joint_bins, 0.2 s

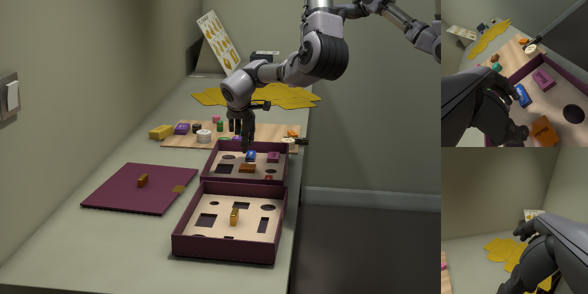R joints -18 10 137 20 -55 21, 430 -226 333, 38 42 -82, 92 -14 36, 96, tips 15 -12 123, 26 105 124, 5 106 125, -16 106 122, -40 102 103. L joints -39 20 117 44 -48 -50, 218 275 80, 1 0 -100, -70 72 -1, 45, tips 15 -17 124, 23 -77 125, 5 -77 125, -11 -40 66, -27 -37 60. Torso joints 648. Base. Camera -1127 1328 676, 77 -55 -33, -58 -81 0

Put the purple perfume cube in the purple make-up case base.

127 127 128 128 128 127 255 128 128 128 128 128 128 128 128 128 128 128 128 128 128 128 155 109 122 115 99 123 111 128 128 128 128 129 128 128 130 128 128 129 128 128 127 128 128 128 128 128
